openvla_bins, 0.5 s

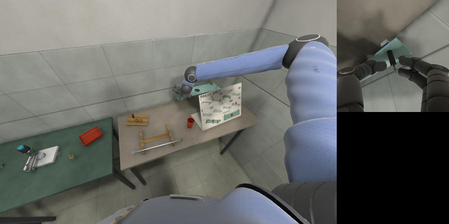R 113 -164 960, 0 -5 100, -89 -46 -2, 27, tips 0 -26 158, 15 23 161, -15 24 160. Base. Camera 790, 0 -68 -74

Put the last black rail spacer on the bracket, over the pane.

128 126 91 128 128 128 45 128 128 128 128 128 128 128 128 128 128 128 128
